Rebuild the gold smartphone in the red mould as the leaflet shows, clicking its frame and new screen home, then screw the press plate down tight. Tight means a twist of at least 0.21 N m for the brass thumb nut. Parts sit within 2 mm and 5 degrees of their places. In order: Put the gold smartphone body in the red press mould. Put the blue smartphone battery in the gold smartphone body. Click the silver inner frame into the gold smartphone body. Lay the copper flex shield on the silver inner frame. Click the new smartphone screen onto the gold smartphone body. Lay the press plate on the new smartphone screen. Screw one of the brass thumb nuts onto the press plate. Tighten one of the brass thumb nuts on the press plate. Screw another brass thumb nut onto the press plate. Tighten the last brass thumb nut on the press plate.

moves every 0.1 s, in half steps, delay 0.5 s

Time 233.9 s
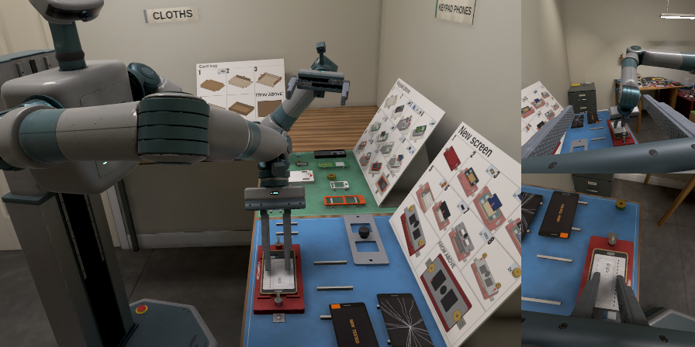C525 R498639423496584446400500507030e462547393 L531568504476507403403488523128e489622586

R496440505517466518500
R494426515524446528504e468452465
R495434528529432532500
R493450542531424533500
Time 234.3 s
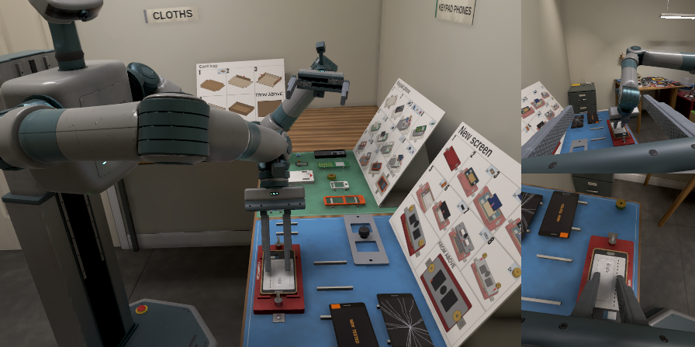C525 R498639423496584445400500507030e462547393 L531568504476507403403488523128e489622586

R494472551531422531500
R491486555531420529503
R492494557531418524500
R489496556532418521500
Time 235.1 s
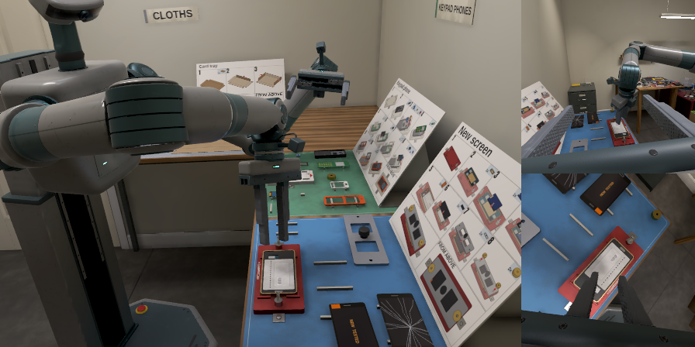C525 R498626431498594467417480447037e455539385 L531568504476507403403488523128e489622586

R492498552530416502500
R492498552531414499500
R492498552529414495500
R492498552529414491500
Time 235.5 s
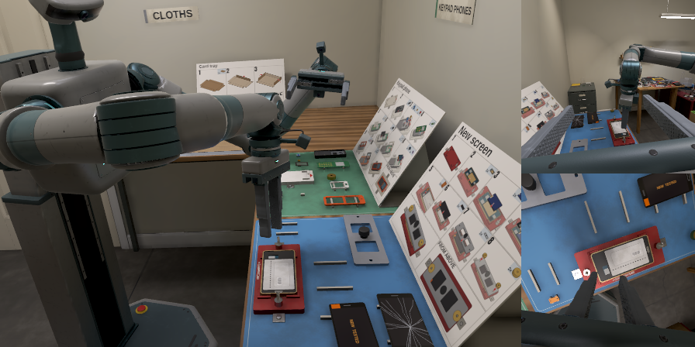C525 R496626441499599484454485412040e453543381 L531568504476507403403488523128e489622586

R492500552529416487500
R493500554530416484500e487540480
R491498555528416480500e489540483
R490498558529416478500
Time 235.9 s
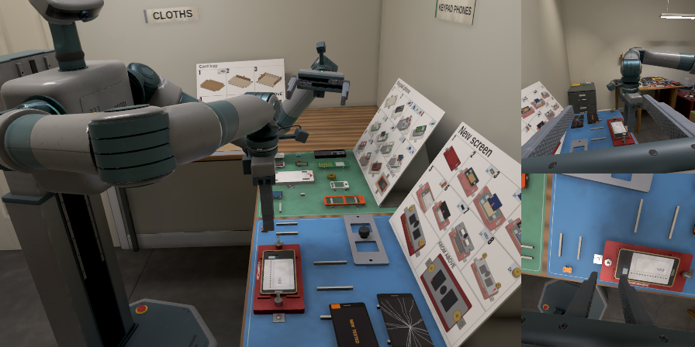C525 R495626450501600503507503400040e450549376 L531568504476507403403488523128e489622586

R491504559529418473500
R493512558529420469500
R493528554527422465500
R492542548526424463500
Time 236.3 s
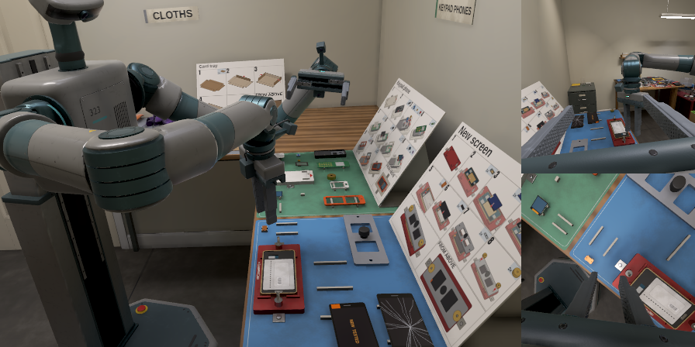C525 R495626459502598521553516417040e448555373 L531568504476507403403488523128e489622586

R493556538523436467500
R494558526520452473500e483570493
R497542515511470483500
R497522506506486490500
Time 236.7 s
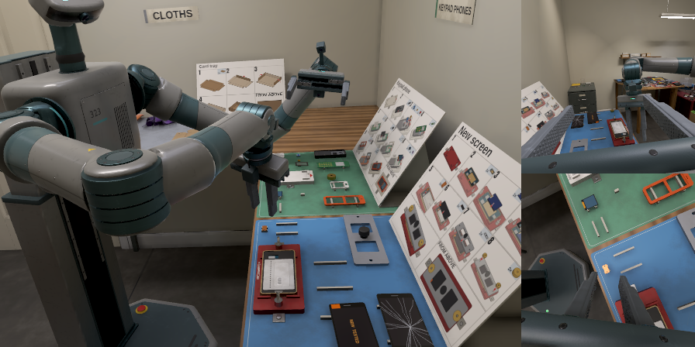C525 R493627469503593537587515454040e447565371 L531568504476507403403488523128e489622586

hold
hold
hold
hold
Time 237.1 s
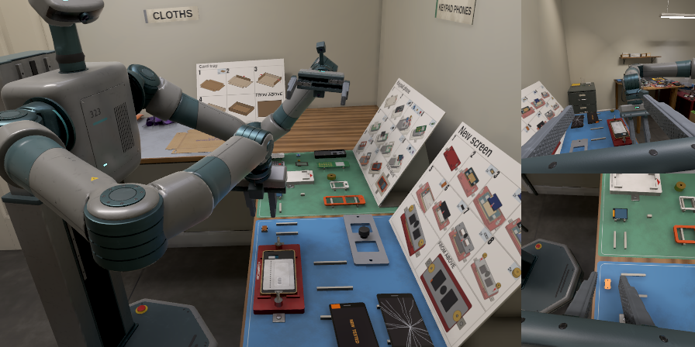C525 R493635475504587549599504486040e445574370 L531568504476507403403488523128e489622586

R497508499500500500478
R499516498499498503500
R499524498
R499522498
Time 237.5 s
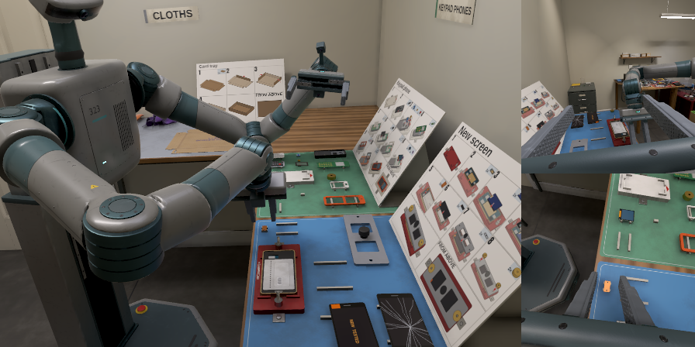C525 R493638475504586551600500492040e444577370 L531568504476507403403488523128e488622587

R499516498500500500500
R497510499
hold
hold
hold
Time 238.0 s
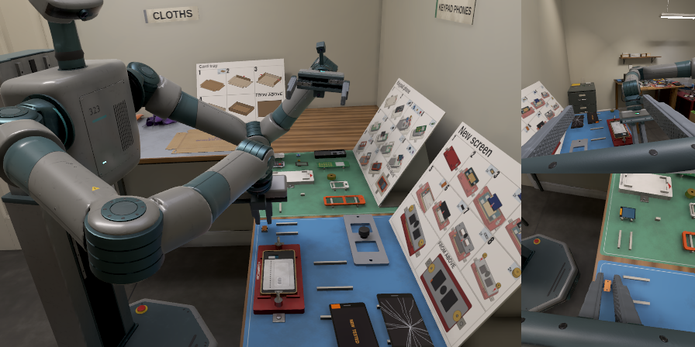C525 R493640475503586551600501493018e444578370 L531568503476507403403488523128e489622586

hold
R498498501500500500497
R498498501500500500496
hold
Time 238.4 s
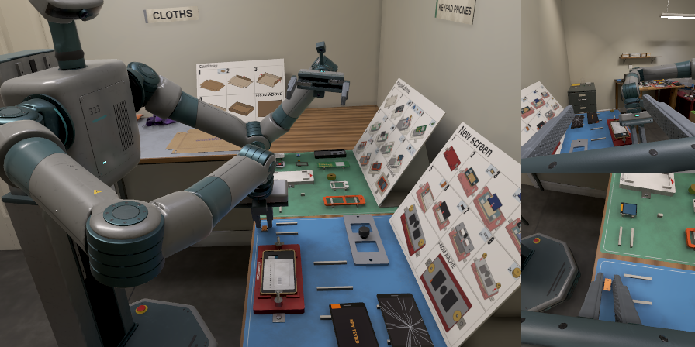C525 R493643475503586551600501493018e444580370 L531568503476507403403488523128e489622586

R497498499500500500497
hold
R497498499499500498497
hold
hold
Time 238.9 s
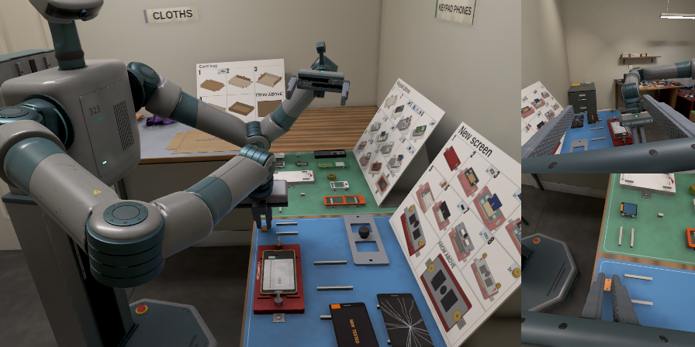C525 R493643475503586551600501493014e444580370 L531568504476507403403488523128e489622587

hold
hold
R500478500500502500500
R499454498500508500500
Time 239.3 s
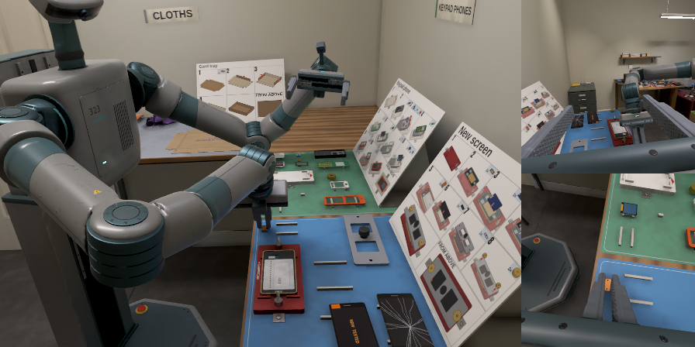C525 R493643475503586551600501493012e444580370 L531568504476507403403488523128e489622587

R501424493502530499500
R499410482500554500500
R502420462500572500500e468444463
R505442443500582500500e460454460
R508468430502586499500e457474462
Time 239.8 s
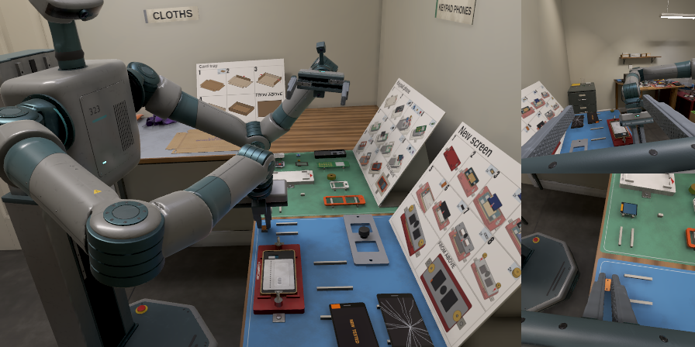C525 R493642475504586551600500492011e444579370 L531568503476507403403488523128e489622587

R511484424502586499500
R510496422502586499500
R510498422502586499500
R510498422500586500500
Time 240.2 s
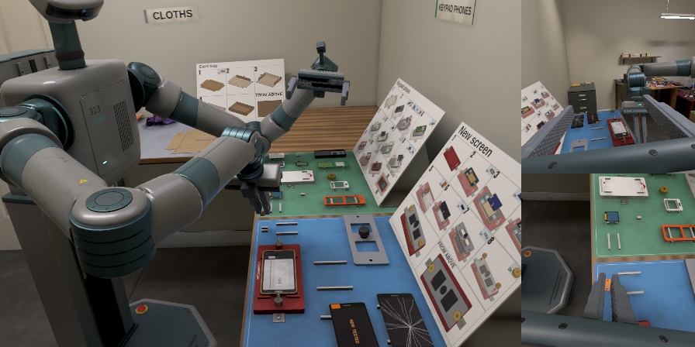C525 R493628471519586547593500463011e439569365 L531568504476507403403488523128e489622586

R511502419500588500500e500506500
R512514416500588500500e505514504
R511530419500584500500e510526510
R508546434500568500500e511536512
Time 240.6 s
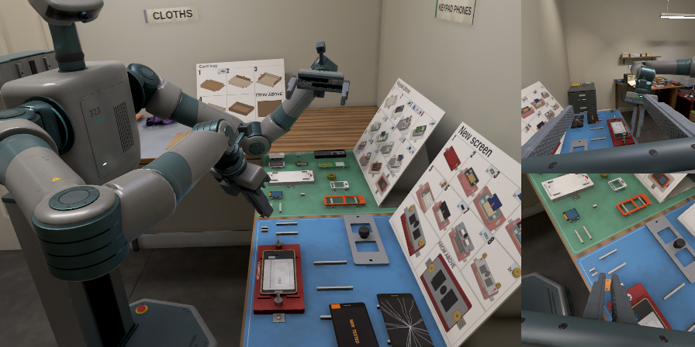C525 R495626460537586535569500427011e434568360 L531568503476507403403488523128e489622586

R506554456499546498500e509542513
R503540476499526498500e507526508
R500522491e506514506
Re505504504
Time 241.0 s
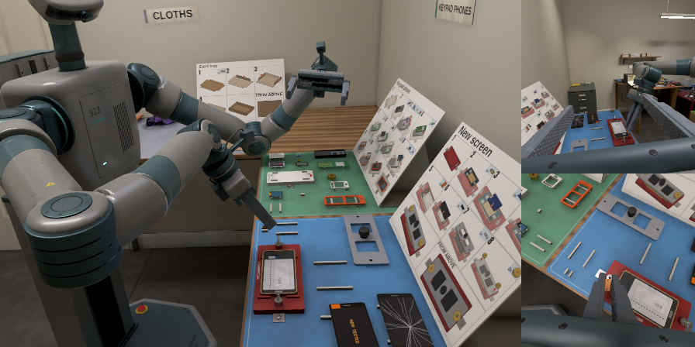C525 R497627447549586514526500403011e433570359 L531568503476507403403488523128e489622586

hold
hold
R499506498498500501500
R500514496
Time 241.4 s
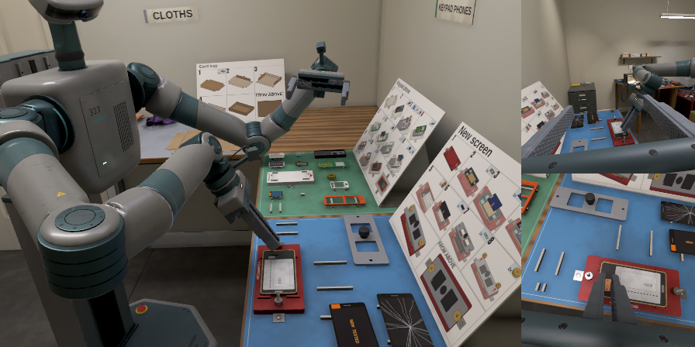C525 R498634438551586498495501400011e434575361 L531568503476507403403488523128e489622586

R501518497
R501518497
R500514500
R498510501
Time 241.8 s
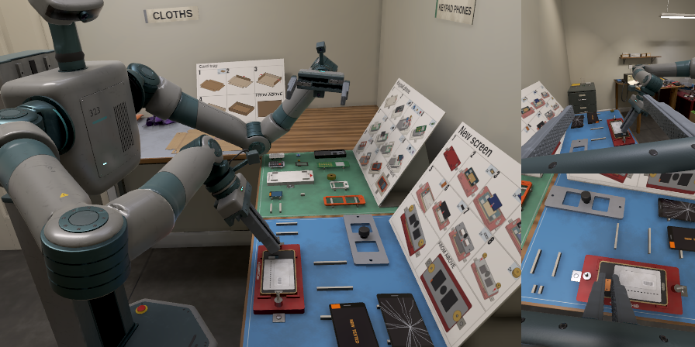C525 R499635438551586496493500400011e434576361 L531568503476507403403488523128e489622586

hold
R497502499
hold
hold
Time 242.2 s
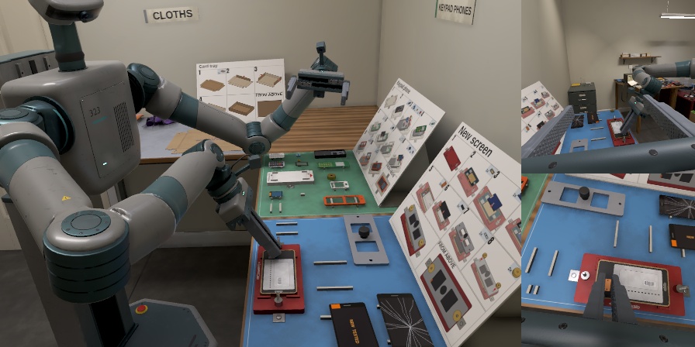C525 R499638437551586496493500400011e434577361 L531568503476507403403488523128e489622586

R498500501500500500505
hold
hold
hold
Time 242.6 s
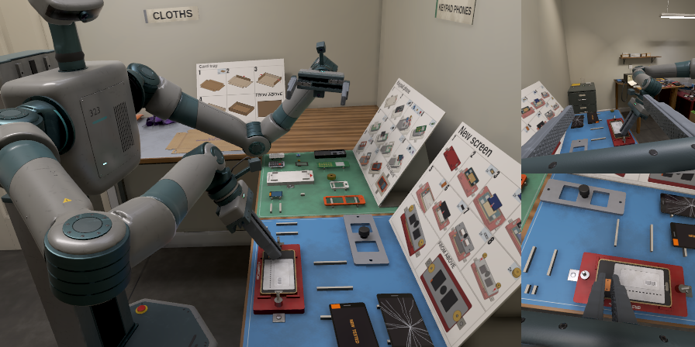C525 R499640437551586496493500400011e434578361 L531568503476507403403488523128e489622586

R498496501500498500505
R498492501
R498490492
R498490476500500500500
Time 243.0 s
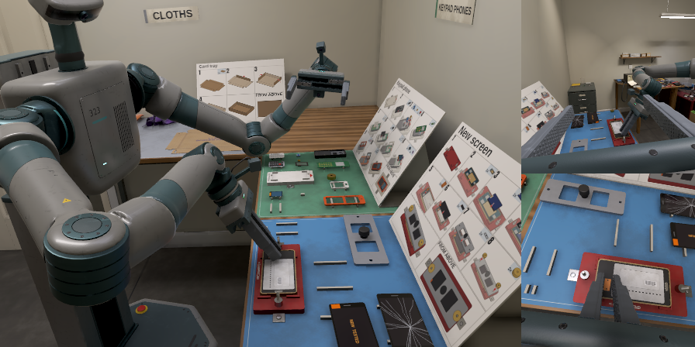C525 R499640437551586496493499400016e434579362 L531568503476507403403488523128e489622586

R500498470
R499506478
R499508489
R498506496
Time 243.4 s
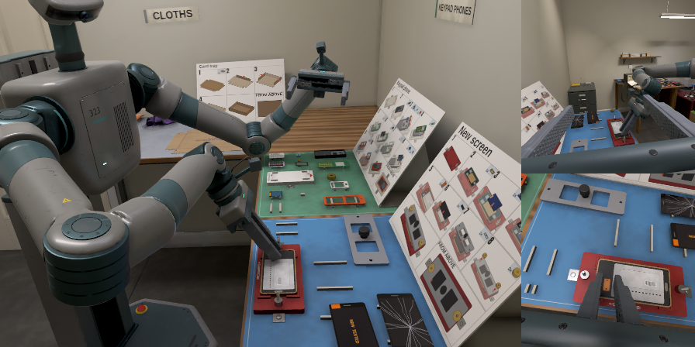C525 R499639437551586496493499400021e434578361 L531568503476507403403488523128e489622586

hold
hold
hold
R497478499501504502500
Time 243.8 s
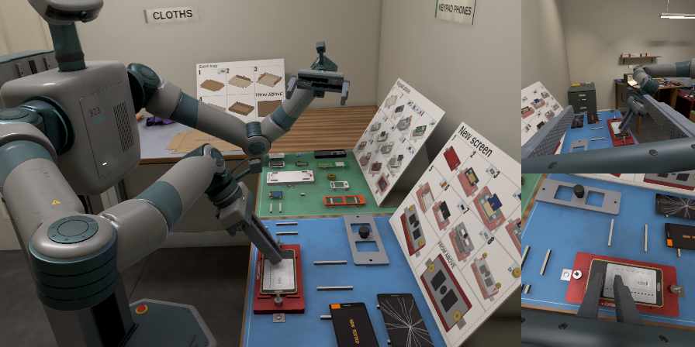C525 R499640433551586496493499400021e431578359 L531568503476507403403488523128e489622586

R500452496502510504525
R513424477504528507500e521450509
R526416456506548511538e528442514
R542434427505568513500e530454518
R553462405503580514523e532472521
R560484393501586511500e535486527
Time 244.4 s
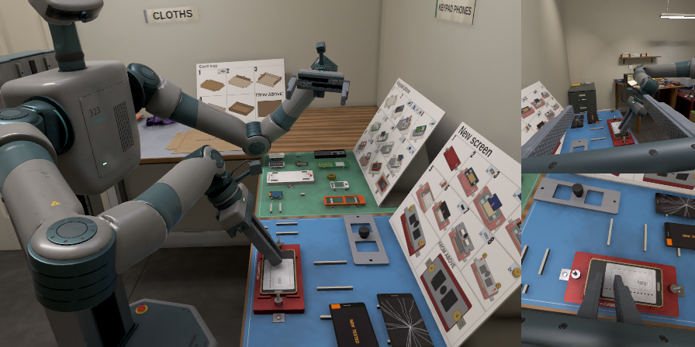C525 R499639433551586496493499400021e431578359 L531568503476507403403488523128e489622586

R561496390498590508500e539490531
R562496392495590503500e547498541
R560496393491590500500e549496544
R562498392486590496500e554478550 Le499498498
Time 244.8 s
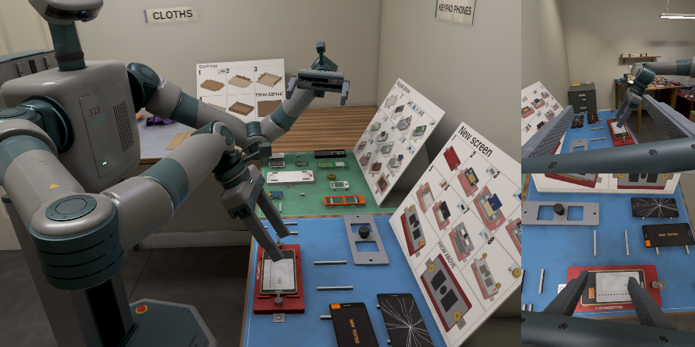C525 R504627425543589485465501406088e436569361 L531568504476507403403488523128e488622586

R561502390483588493500e558478557
R560520393479584491500e555494559
R554540403478574489500
R538560427481556490500
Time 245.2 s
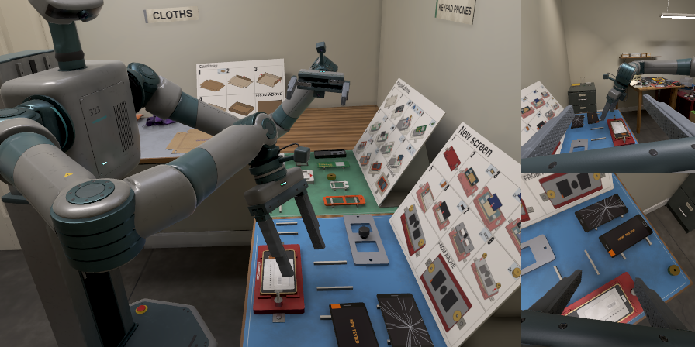C525 R514626407525591467424498435097e442568367 L531568503476507403403488523128e489622586

R523564454486536491500
R510546476492518493500
hold
hold
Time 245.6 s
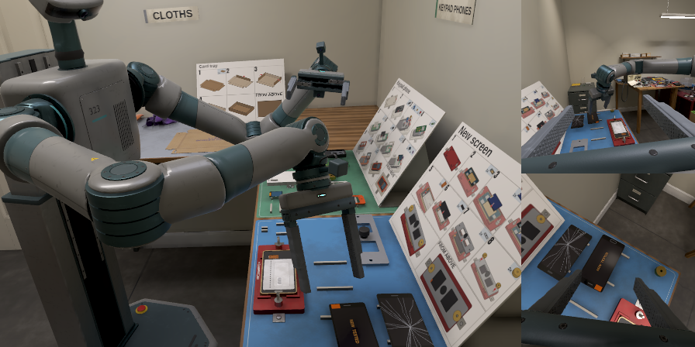C525 R525628389507587451402496480097e451566376 L531568504476507403403488523128e489622587

hold
hold
hold
hold
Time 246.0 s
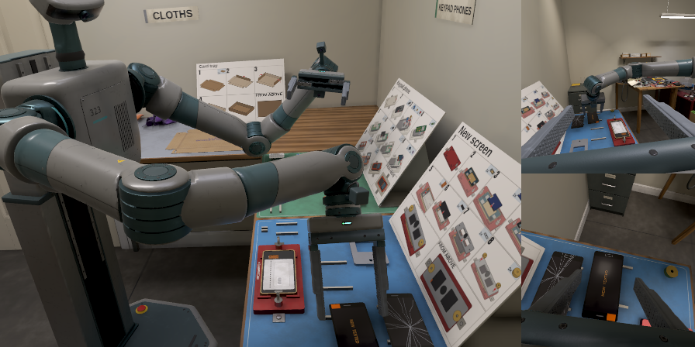C525 R529636382498584445400499501097e454570380 L531568503476507403403488523128e489622587

R500508500500500500481
R502518499
R502526499
R499524498
R497518499
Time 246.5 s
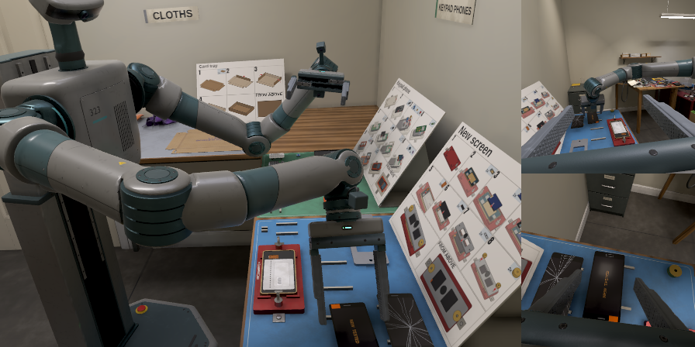C525 R529638382499583444400500502097e454571381 L531568504476507403403488523128e489622587

R498510501500500500500
R498504501
hold
hold
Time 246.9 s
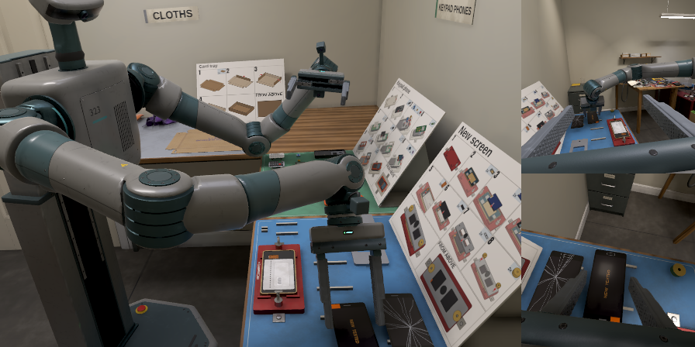C525 R530641381499583444400500502078e455572381 L531568504476507403403488523128e489622587

R497500499500500500485
hold
hold
hold
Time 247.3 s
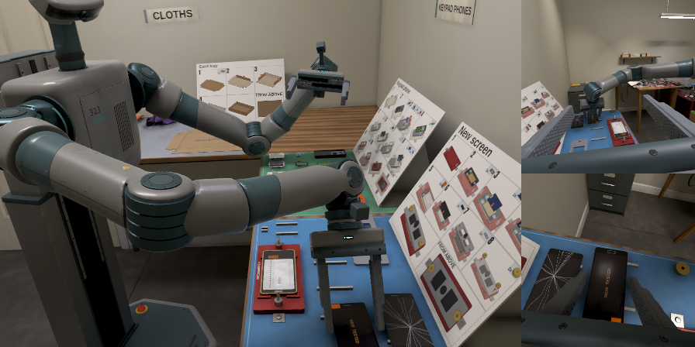C525 R530643381499583444400500502078e455574382 L531568503476507403403488523128e489622587

R497498499500500500493
R497498499500500500504
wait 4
R497476499
R496450502
R491416512500502500500
R478400528e504428500
R458416557500504500500e504410503 Le501498497
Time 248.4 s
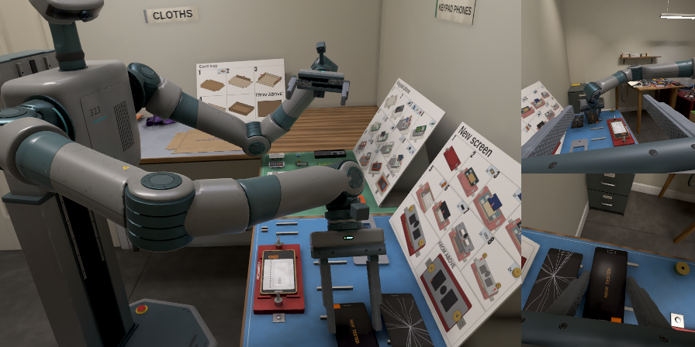C525 R530643381499583444400500502069e455574382 L531568504476507403403488523128e489622587

R437446582e508404511
R423478601e511412521
R417492606501504502500e515414533
R414498610501506502500e518416542
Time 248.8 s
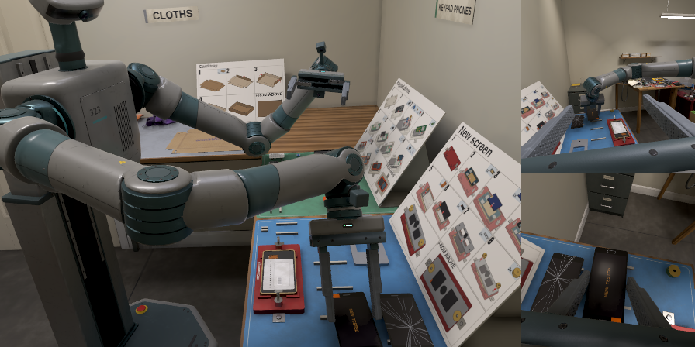C525 R529634382499583444400500502069e455571381 L531568503476507403403488523128e489622587

R411500609e519436544
R412504611501506502500e522448549
R417512606e527464554
R431524587e527482549
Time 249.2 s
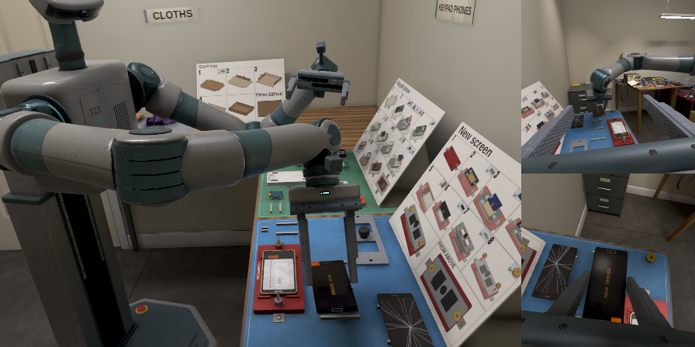C525 R520626396499583444400501503069e455556381 L531568504476507403403488523128e489622587

R450534563501504502500
R469530535
hold
hold
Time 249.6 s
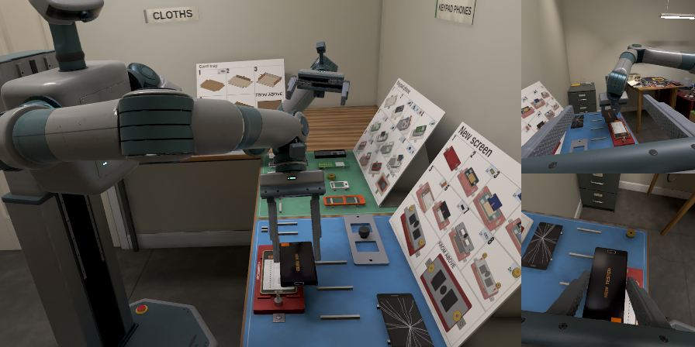C525 R506626414498583444400501505069e457543387 L531568504476507403403488523128e489622587

hold
hold
hold
R500514500
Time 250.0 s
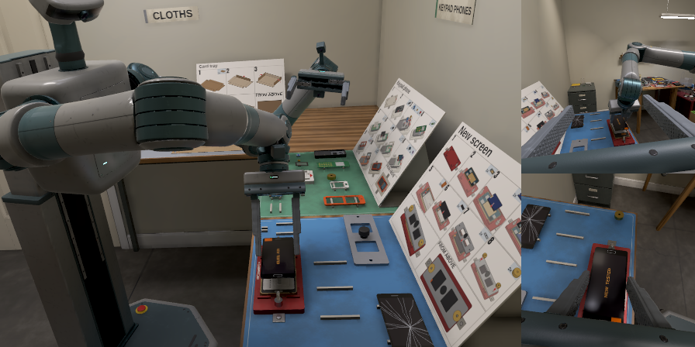C525 R499630424496583444400500507069e461542394 L531568504476507403403488523128e489622587

R502528499503498501500
R502540499
R499540498
R499530498
R497520499499500498500
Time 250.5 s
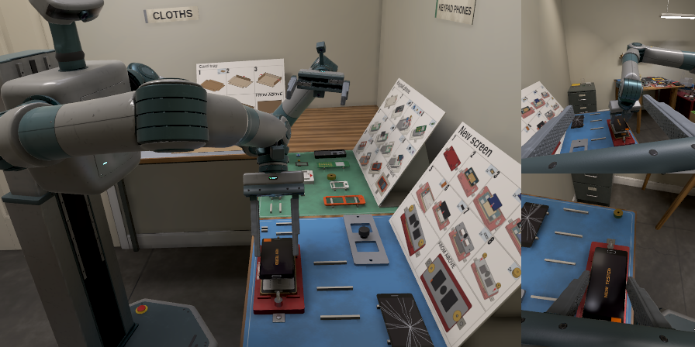C525 R498631424496583444400500507069e461542394 L531568504476507403403488523128e489622587

hold
R497504499
hold
hold
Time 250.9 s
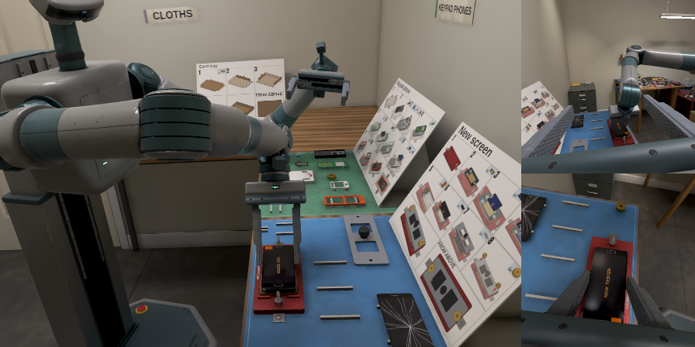C525 R499637424496583445400499507069e462546394 L531568504476507403403488523128e489622587

R497500499500500500514
hold
hold
hold
R497492499
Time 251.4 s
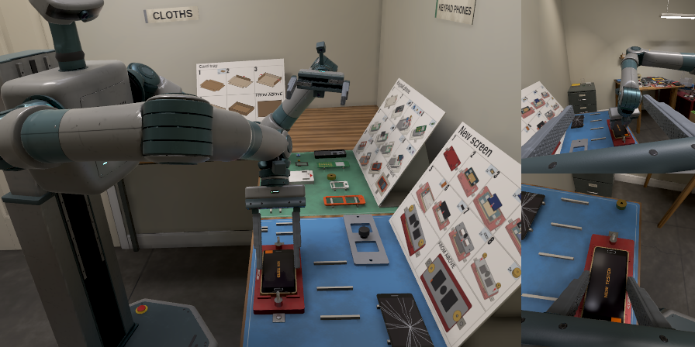C525 R499639424496583444400500507069e463548395 L531568504476507403403488523128e489622587

R497484495
R496480493500500500460
R495480491500500500460
R493486492500500500462
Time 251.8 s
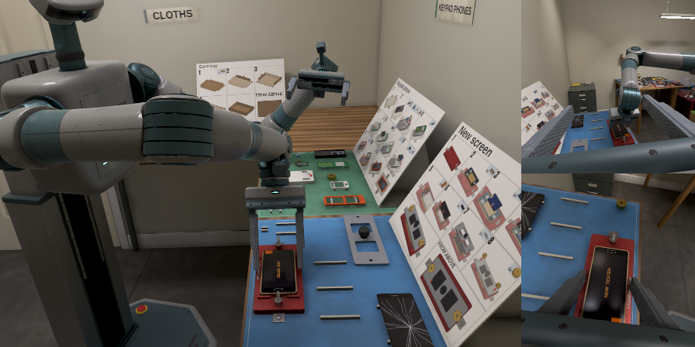C525 R499639424496583444400500507083e463548395 L531568504476507403403488523128e489622587

R494496494
R498506496
R499512498
R499512498
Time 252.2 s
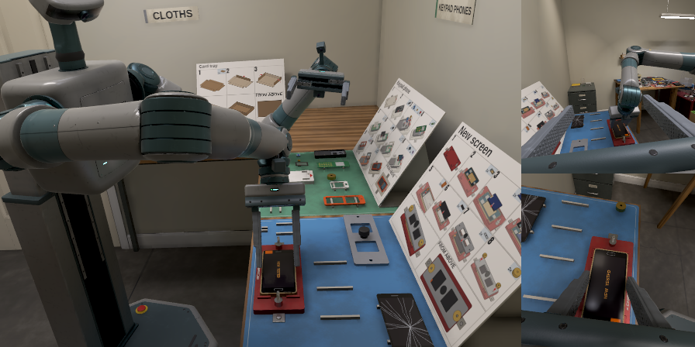C525 R499637423496583444400500507042e462546394 L531568504476507403403488523128e489622587

R497512499
R497510499
R497512499
R497510499
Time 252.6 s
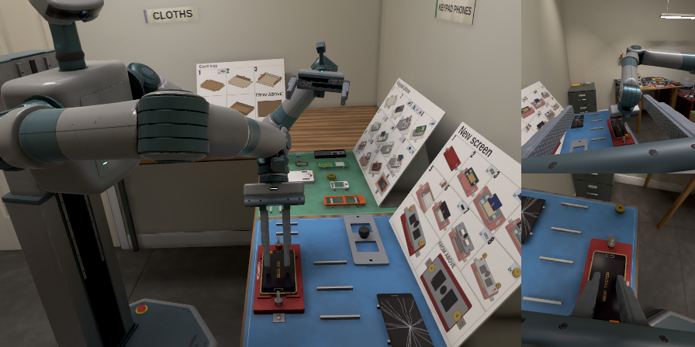C525 R498637423496583444400500507030e462546393 L531568504476507403403488523128e489622587

hold
hold
R497486499503496501500
R501460502505490502508
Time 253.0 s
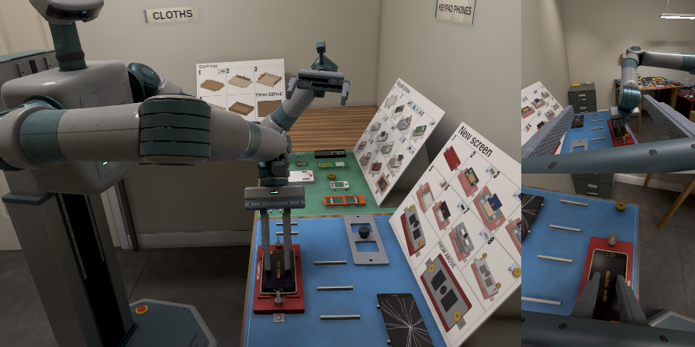C525 R498639423496583444400500507030e462547394 L531568504476507403403488523128e489622587

R520430512511472503500
R541414526514452504510
R569432544517432507500e487454498
R592460557517420507509
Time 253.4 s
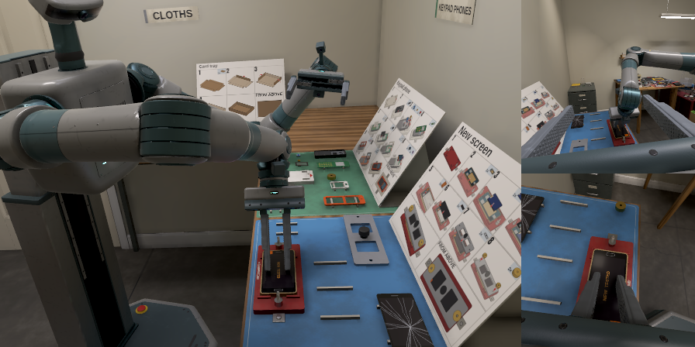C525 R498639423496583444400500507030e462548394 L531568504476507403403488523128e489622587

R607484563515414503500
R607494563512412501500
R606496561509410495500
R604496562505408493500
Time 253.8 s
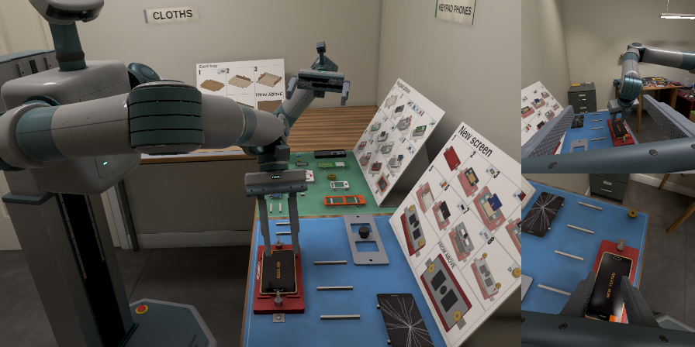C525 R503629425504586449401498489047e460542392 L531568504476507403403488523128e489622587

R605498564501408490500e505516502
R609500566497410486500e509518509
R615506570495414482500
R612514569494420481500
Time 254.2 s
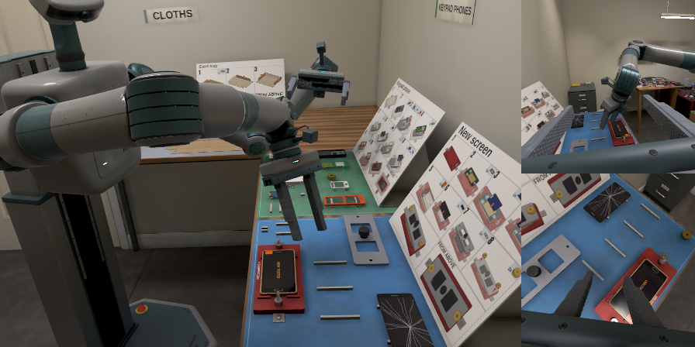C525 R522626437525590465421498438056e460540393 L532568504476507403403488523128e489622587

R591530555493438483500
R562540539495458487500
R532534521498478492500
R514520509
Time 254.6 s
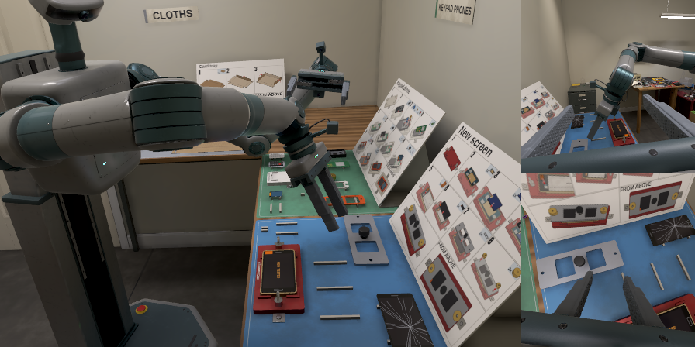C525 R538626446542589481456501410056e461541393 L531568504476507403403488523128e489622587

R504506503501496497500
hold
hold
hold
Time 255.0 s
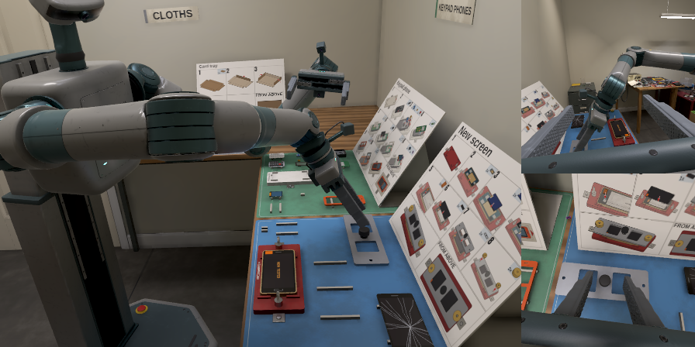C525 R553631455553584494490500401056e464549397 L532568504476507403403488523128e489622587

R498512496500502500486
R500528496501502497500
R500542496
R500544496e505526504
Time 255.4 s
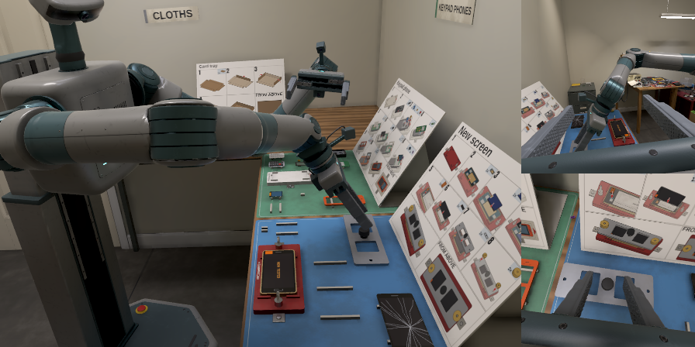C525 R554632456554584495491500400056e464550397 L531568504476507403403488523128e489622587

R499536498500500500500e507524508
R497524499e507518508
R496512500e503510505
R497506499e501508502
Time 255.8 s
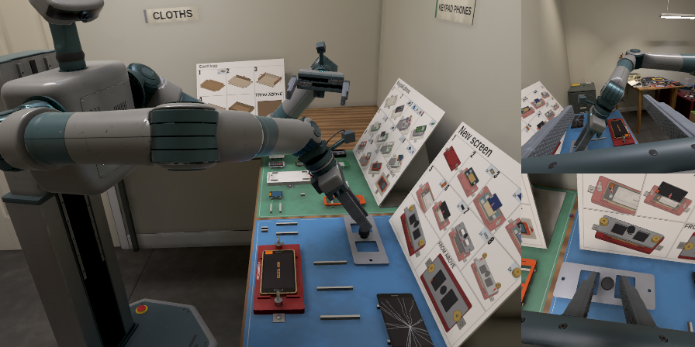C525 R554635455555584495491500400042e465551397 L531568504476507403403488523128e489622587

R497502499
hold
hold
R497498499500500500473
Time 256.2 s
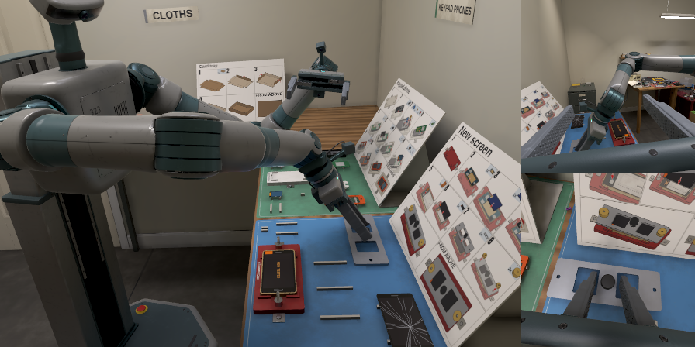C525 R554641455555583495491500400042e465555398 L531568504476507403403488523128e489622587

hold
hold
hold
R497494499
